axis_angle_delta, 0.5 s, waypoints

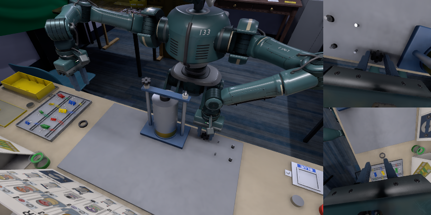R 473 -312 247, 1 1 -100, 100 0 1, 38. L 353 173 32, 0 0 -100, 0 -100 0, 40. Base. Camera 859 208 672, -64 -30 -70, -41 91 -2

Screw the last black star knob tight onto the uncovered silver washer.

right position: 0.0 0.0 0.0; rotation: -0.33 0.94 -0.09 0.6
left position: 0.0 0.0 -0.5; rotation: 0.06 0.00 1.00 0.9; gripper: 0.0
base: 0.0 -0.1 0.0
